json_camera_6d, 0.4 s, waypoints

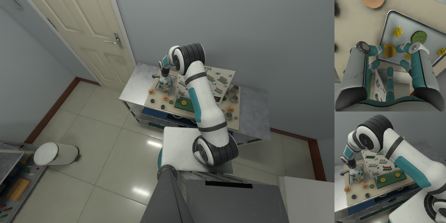R -17 -235 1025, 0 40 91, 84 -50 22, 55, tips 0 -35 147, 34 -11 146, 21 29 147, -21 29 147, -34 -11 147. Base. Camera 919, 0 -40 -92
{"arm": {"position": [-0.017, -0.235, 1.025], "rotation": [-0.547, -0.766, 0.337, 0.837, -0.500, 0.222], "gripper": 0.055, "thumb": [0.000, -0.035, 0.147], "index": [0.034, -0.011, 0.146], "middle": [0.021, 0.029, 0.147], "ring": [-0.021, 0.029, 0.147], "little": [-0.034, -0.011, 0.147]}, "base": [0.000, 0.000, 0.000]}

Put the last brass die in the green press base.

{"arm": {"position": [-0.018, -0.227, 1.042], "rotation": [-0.547, -0.768, 0.334, 0.837, -0.500, 0.222], "gripper": 0.055, "thumb": [0.000, -0.035, 0.146], "index": [0.034, -0.011, 0.146], "middle": [0.020, 0.028, 0.147], "ring": [-0.020, 0.028, 0.147], "little": [-0.033, -0.011, 0.147]}, "base": [0.000, 0.000, 0.000]}
